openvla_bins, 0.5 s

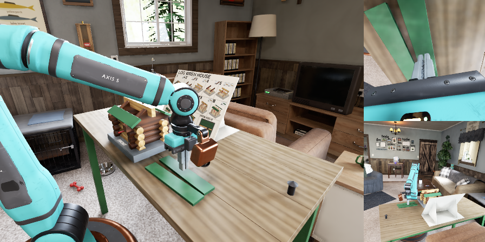R 6 146 642, 2 93 37, 78 -24 58, 3. Camera 405, -2 -93 -37

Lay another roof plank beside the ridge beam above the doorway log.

129 138 133 128 128 128 15
